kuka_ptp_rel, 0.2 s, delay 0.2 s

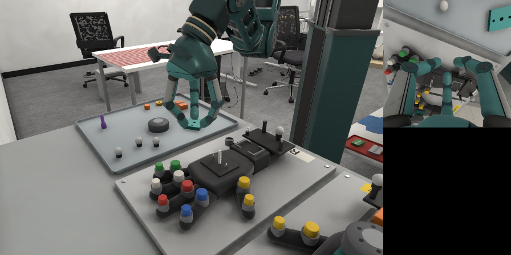R joints -68 15 109 -21 -90 -153, 268 374 102, -1 0 -100, -82 -57 1, 28, tips 0 -22 153, 20 11 152, -20 11 152. Torso joints 717. Base. Camera 211 845 332, 12 -88 -47, -99 -12 -3

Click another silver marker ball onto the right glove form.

PTP_REL {A1 4.88, A2 3.64, A3 -7.93, A4 1.39, A5 4.82, A6 -1.01}
GRIP(28.5)
